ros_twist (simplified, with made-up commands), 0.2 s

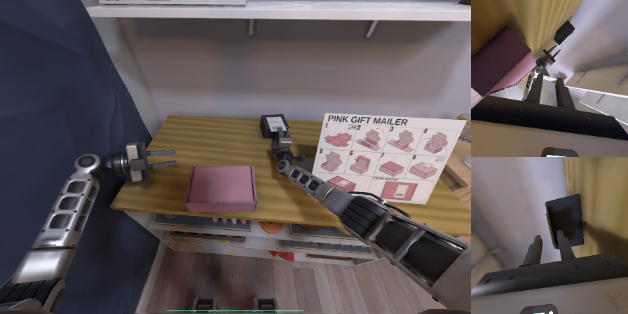R 691 -202 877, 100 -4 1, 1 0 -100, 30. L 469 211 955, 39 -89 -25, 55 1 84, 26. Base. Head 0 48. Camera 119 0 1346, 67 0 -74, 0 -100 0

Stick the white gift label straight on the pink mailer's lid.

right_twist: {linear: {x: 0.058, y: -0.004, z: 0.000}, angular: {x: 0.00, y: 0.00, z: 0.00}}
right_gripper: {position: 0.030}
left_twist: {linear: {x: 0.000, y: 0.000, z: 0.000}, angular: {x: 0.00, y: 0.00, z: 0.00}}
left_gripper: {position: 0.026}
cmd_vel: {linear: {x: 0.000, y: 0.000}, angular: {z: 0.00}}
head: {pan: 0.00, tilt: 0.00}
